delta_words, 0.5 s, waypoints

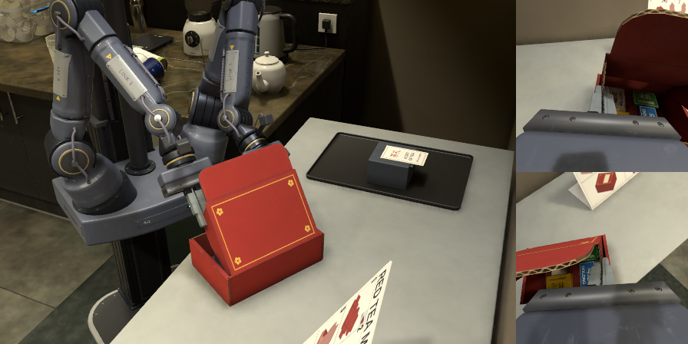R -129 646 893, 37 75 -56, -86 5 -50, 2. L 47 660 1019, 53 46 -71, -78 -5 -62, 2. Base. Camera 796, -2 51 86, 100 3 0

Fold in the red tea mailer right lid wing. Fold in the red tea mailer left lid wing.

R left 10 up 25 away 15 tipaway 0 open 40 L left 1 tipaway 0 close 2 B500500500
